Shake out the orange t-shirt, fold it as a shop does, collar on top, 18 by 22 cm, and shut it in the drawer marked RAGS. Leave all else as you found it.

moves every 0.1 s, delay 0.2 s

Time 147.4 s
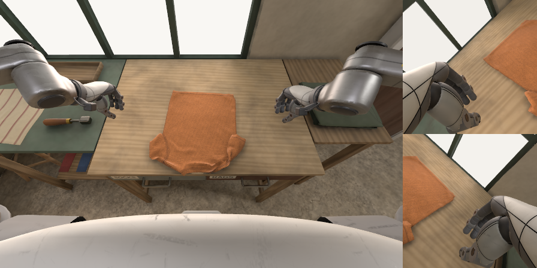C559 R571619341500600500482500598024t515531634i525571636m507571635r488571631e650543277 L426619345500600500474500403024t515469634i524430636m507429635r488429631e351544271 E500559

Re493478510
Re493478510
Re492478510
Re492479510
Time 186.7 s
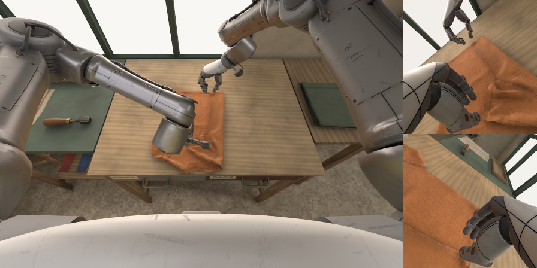C559 R511644396500600501401500513022t515531634i525569635m506570635r488570631e553532337 L487643331500600500492500400022t515468634i525430635m506430635r488430632e412554332 E500559

R522484474500513500500 L465485526500514500500
R523485473499513500500 L465486525500515500500
R523484473499513500500 L465485525500515500500
R523484473500513500500 L465485526500514500500
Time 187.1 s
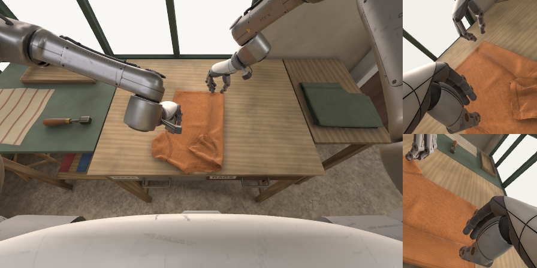C559 R520636386500600501405500531022t515531634i525569635m506570635r488570631e564516334 L474635341500600500472499404022t515468634i525430635m506430635r488430632e393538324 E500559

R523485473500513500500 L466486526500514500500e483466479
R521487473499513500500 L467488524500515500500e494464485
R518489472499513501500 L470490523500515499500e510459494
R514491470499513501500 L473494522499515499500e535451508
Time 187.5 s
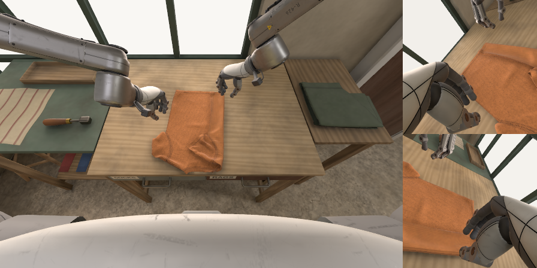C559 R529630376500600501413500549022t515531634i525569635m506570635r488570631e577506329 L459630352499600500452499412022t515468634i525430635m506430635r488430632e382525313 E500559

R511494470499512500500 L476495523500515500500e559448519
R508496472500511500500 L478494523502514500500e556461520
R506498473500510500500 L481497516500513501500e537482514
R505498472500511500500 L481500515499513501500e518498509
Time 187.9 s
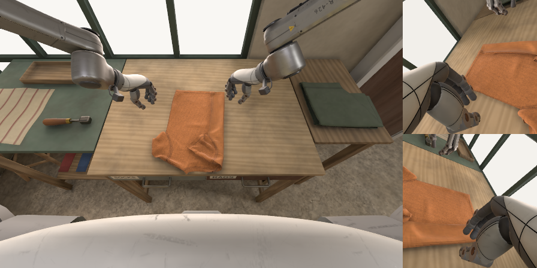C559 R535626363500600500425500566022t515531634i525569635m506570635r488570631e596503322 L446627363500600501432501426022t515468634i525430635m506430635r488430632e397502315 E500559

R503497470499512500500 L478501517499514501500e508506508
R504497468499513500500 L476501519500515501500
R505497467500513500500 L476500519500516500500
R505498471500511500500 L480500517500514500500
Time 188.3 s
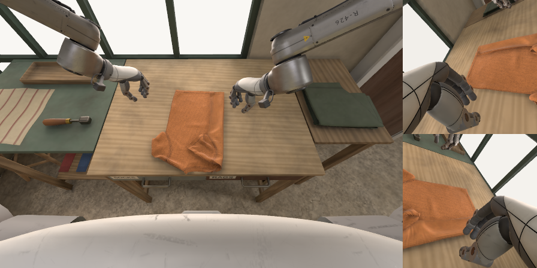C559 R537625353500600500435500576022t515531634i525569635m506570635r488570631e606508318 L438626369500600500421500439022t515468634i525430635m506430635r488430632e400502317 E500559

R504498477500509500500 L485499513500510501500
R502499486500505500500 L491499508501506501500
R500499493500502500500
hold
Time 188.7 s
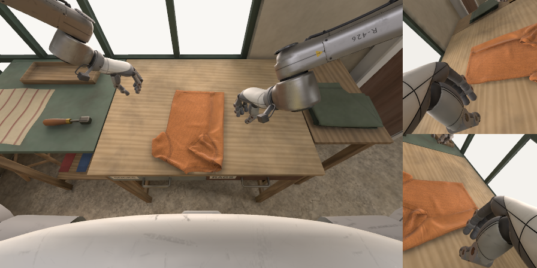C559 R539624341500600500448500585022t515531634i525569635m506570635r488570631e615514315 L430627377500600499410499456022t515468634i525430635m506430635r488430632e401506319 E500559

L501499499500500500500
hold
hold
hold
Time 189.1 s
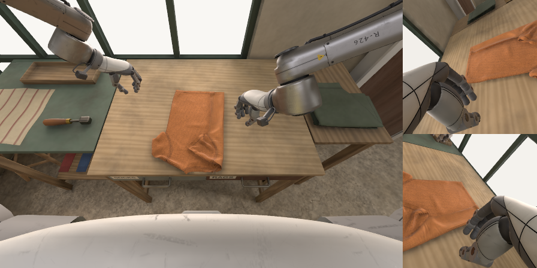C559 R539624340500600500450500586022t515531634i525569635m506570635r488570631e616514315 L429627378500600500409499458022t515468634i525430635m506430635r488430632e401507320 E500559

hold
R500500499
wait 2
R499500499 Lt500501500i500499500m500499500r500498500
R491500497500497500500t500497500i500504500m500503500r500504500 L504500502500502500500t499505500i500495500m500495500r500495500
R482501495500494500500t499494500i500507500m500507500r500507500 L508502505500504500500t499508500i500492500m500492500r500492500
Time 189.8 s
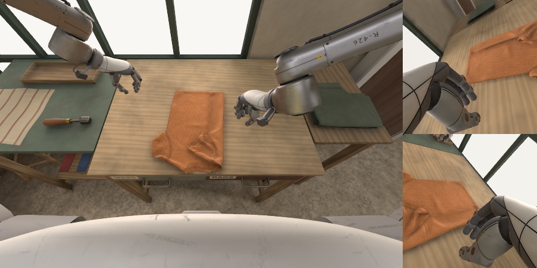C559 R539625340500600500450500586022t515531634i525569635m506570635r488570631e616515315 L429627378500600500409499458022t515468634i525430635m506430635r488430632e401507320 E500559

R470502492500490500500 L513504509500506500500t499507500i500493500m500493500r500493500
R460503490500487500500e466502523 L516505512501507499500
R456503489500485500500e462501523 L519505514501508499500
R455503488500485500500e460502522 L519505514500508500500
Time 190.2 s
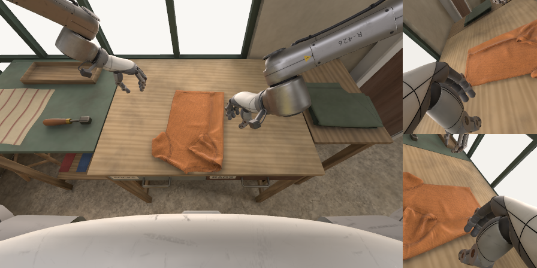C559 R527626337500600500439500579035t514526634i525576635m506576635r488577632e607516321 L434628381500600500406500465038t514476634i525422635m506422635r488421632e404510323 E500559

R455503488500485500500e459503520 L519505513500508500500
R456503489500486501500e458502518 L519505513501508500500
R456503488500486501500 L519505513501508500500
R456503489500485501500 L519505513501508500500
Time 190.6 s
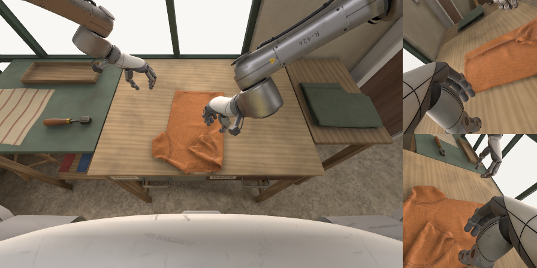C559 R511627333501600500425501566035t514525634i525576635m506577635r488577632e594516328 L441631387500600500403500475039t514477634i525422635m506421635r488421632e410515327 E500559

R457504489500485500500 L519506512500508500500
R457505490500486500500 L520507511500508500500
R458508491500486501500 L521508510501508500500
R458512492500486501500 L522511508501507500500
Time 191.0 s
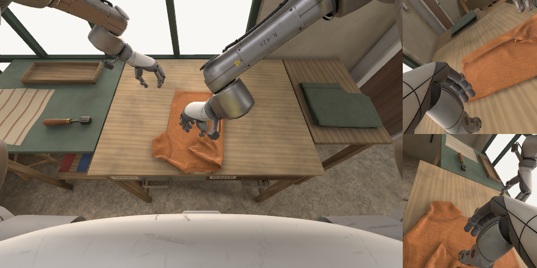C559 R493629329501600500413501549035t514525634i525576635m506577635r488577632e576516333 L448634393500600499401500487039t514477634i525422635m506421635r488421632e417522332 E500559

R459515493500487501500 L523513506500505500500
R460517494500488501500 L522514505500504500500
R460518495500488501500 L522515505501505500500
R461519496501487501500 L522516504501505500500
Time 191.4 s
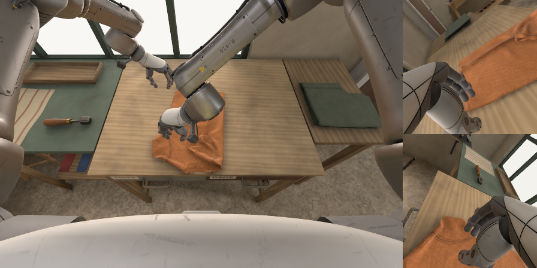C559 R475635326501600499405501531035t514525634i525576635m506577635r488577632e556518335 L457639396500600499400500496039t514477634i525422635m506421635r488421632e426530335 E500559

R463521496501487501500 L522517503501505500500
R467523495500488500500 L519518502500504500500
R474527496500492500500 L516522502500503500500
R482530497501496501500 L511525501
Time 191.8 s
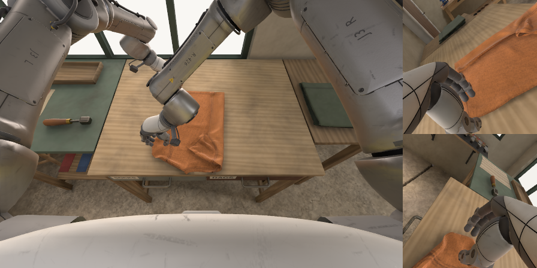C559 R459644325500600500401500513035t514525634i525576635m506577635r488577632e535522332 L466646399500600500400500503039t514477634i525422635m506421635r488421632e435539337 E500559

R492529498500498501500 L507524500
R499523499 L504518499501500500500
R501513499 L501509498
hold
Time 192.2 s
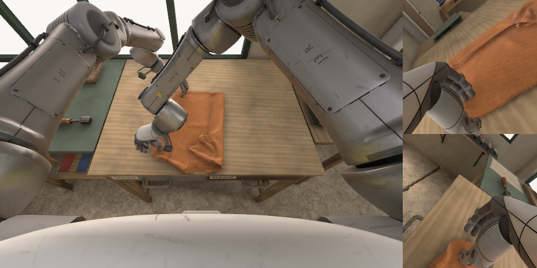C559 R452657324500600499400501507035t514525634i525576635m506577635r488577632e523533330 L470657399500600499400500505039t514477634i525422635m506421635r488421632e442554337 E500559

L500498498
R501499499
hold
hold
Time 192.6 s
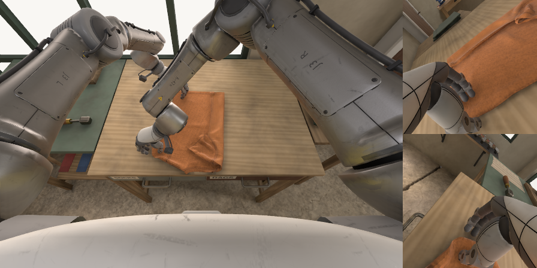C559 R452658324500600500400500507035t514525634i525576635m506577635r488577632e523535331 L470658400501600500400501505039t514477634i525422635m506421635r488421632e441554337 E500559

R502499499
hold
hold
R501499500
hold
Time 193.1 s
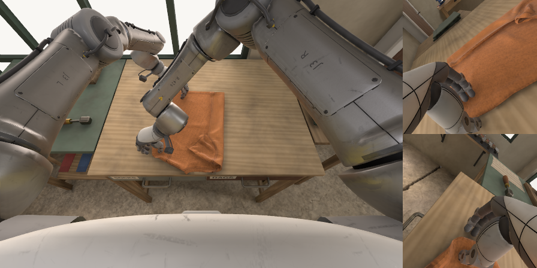C559 R453658324500600500400500507035t514525634i525576635m506577635r488577632e523535331 L470658400501600500400501505039t514477634i525422635m506421635r488421632e441554337 E500559

R501499499
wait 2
R501500498 L502500498
R501501498 L502502498
hold
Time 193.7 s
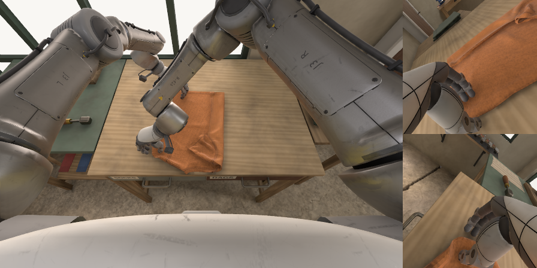C559 R453658324500600499400500507035t514525634i525576635m506577635r488577632e523535331 L470658400501600500400501505039t514477634i525422635m506421635r488421632e441554337 E500559

Rt500499500 Li500499501
Lm500499501
hold
Rt500503500i500498500m500498500r500497500 Lt500498500i500501500m500501500r500503500
Rt501505500i500495500m500495500r500495500 Lt501495500i500505500m500505500r500506500
Rt501505500i500495500m500495500r500495500
